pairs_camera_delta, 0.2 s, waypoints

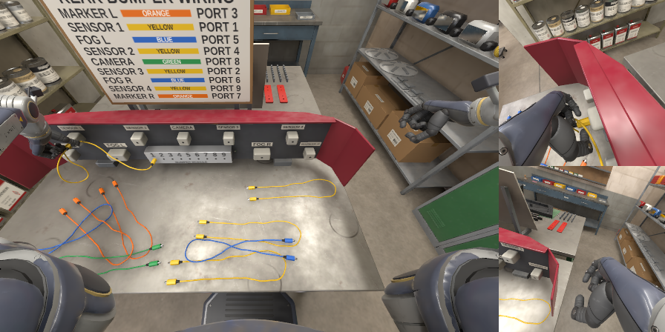R 436 -94 498, -37 52 77, 16 -78 61, 14, tips 17 26 106, 17 68 107, 6 43 74, -10 41 65, -21 40 59. L -657 -66 647, 20 30 93, 96 -25 -13, 15, tips 17 -26 107, 17 -68 108, 6 -43 74, -10 -40 66, -22 -39 60. Base. Head 0 52. Camera 1435, 0 -61 -79

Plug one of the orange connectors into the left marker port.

R: position x=+0 y=+0 z=+0 rotation rx=+0.0 ry=+0.0 rz=+0.0 grip=+1 thumb thumb_x=+0 thumb_y=+0 thumb_z=+0 index index_x=+0 index_y=+0 index_z=+0 middle middle_x=+0 middle_y=+1 middle_z=-1 ring ring_x=+0 ring_y=+0 ring_z=-1 little little_x=+0 little_y=+0 little_z=-1 | L: position x=+0 y=-1 z=-1 grip=-1 index index_x=+0 index_y=+0 index_z=+0 middle middle_x=+0 middle_y=+0 middle_z=+0 ring ring_x=+0 ring_y=+0 ring_z=+0 little little_x=+0 little_y=+0 little_z=+0 | base forward=+0 left=+0 turn_left=+0.0 | head pan=-0.2 tilt=+0.0
